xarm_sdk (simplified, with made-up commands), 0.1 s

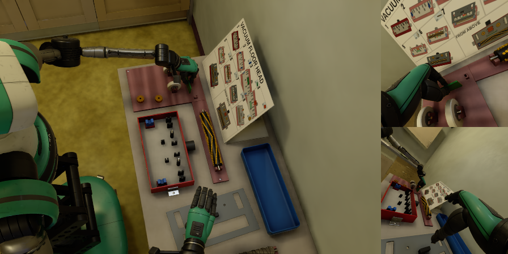R 481 -224 950, 32 56 -77, 36 68 64, 96, tips 15 -12 123, 21 106 124, 4 106 125, -13 107 122, -28 104 102. L 615 328 801, 1 -2 -100, -99 -12 0, 0, tips 15 -39 124, 17 -53 126, 7 -43 66, -10 -40 58, -21 -41 53. Base. Camera 295 -560 2171, 17 44 -88, 96 -27 5
right.set_servo_cartesian([480.8, -224.1, 949.8, 140.0, 0.6, 151.2])
right.set_gripper_position(850)
right.move_thumb(15.0, -12.1, 123.1)
right.move_index(21.1, 105.7, 124.2)
right.move_middle(4.0, 106.4, 125.3)
right.move_ring(-12.5, 106.7, 121.6)
right.move_little(-28.1, 104.4, 102.2)
left.set_servo_cartesian([614.8, 327.8, 801.5, -179.8, -0.9, -83.1])
left.set_gripper_position(0)
left.move_thumb(14.9, -38.9, 124.0)
left.move_index(16.6, -52.8, 125.6)
left.move_middle(6.7, -43.4, 65.9)
left.move_ring(-9.6, -39.7, 58.5)
left.move_little(-21.4, -40.6, 53.0)
base.move(0.0, 0.0, 0.0)

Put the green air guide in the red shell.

right.set_servo_cartesian([480.7, -224.2, 949.9, 140.0, 0.6, 151.2])
right.move_thumb(14.9, -12.0, 123.1)
right.move_index(21.1, 105.6, 124.3)
right.move_ring(-12.6, 106.7, 121.6)
right.move_little(-28.1, 104.3, 102.2)
left.set_servo_cartesian([615.0, 327.8, 808.3, -179.8, -0.9, -83.1])
left.move_thumb(16.8, -49.1, 120.8)
left.move_index(18.2, -41.5, 121.1)
left.move_middle(6.7, -43.5, 63.1)
left.move_ring(-9.6, -40.7, 56.7)
left.move_little(-21.4, -41.5, 51.2)
base.move(0.0, -0.1, 0.0)
